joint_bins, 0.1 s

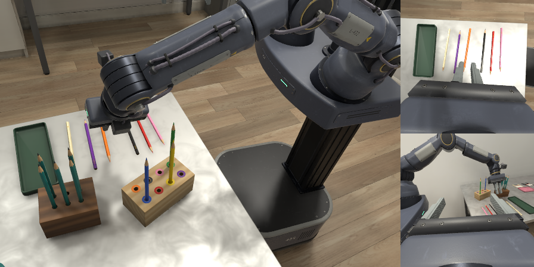R joints 23 34 1 107 62 81 34, 437 -127 256, 8 99 -7, 100 -8 2, 110. L joints 0 65 -15 46 27 66 78, 683 163 112, 12 -50 -86, -99 -12 -7, 16. Torso joints 538. Camera 711 698 628, -29 -64 -71, -94 31 11

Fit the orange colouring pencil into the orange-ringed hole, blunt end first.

128 128 128 128 128 128 128 255 129 135 128 119 127 132 127 38 128
